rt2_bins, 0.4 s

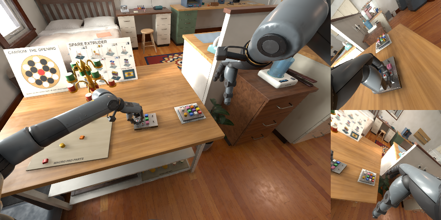R 493 -154 1142, 0 0 -100, 100 0 0, 96, tips 17 -13 122, 29 106 123, 6 107 125, -18 107 121. L 577 184 848, 2 -3 -100, -51 86 -4, 4, tips 17 -31 123, 25 -59 125, 6 -44 72, -13 -40 65. Camera 130 5 1405, 69 5 -72, 7 -100 0

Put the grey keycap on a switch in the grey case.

0 128 128 128 128 128 128 0 128 128 128 128 128 128 128 128 128 128 128 128 128 129 126 128 128 128 255 128 128 128 128 128 128 128 128 128 128 128 128
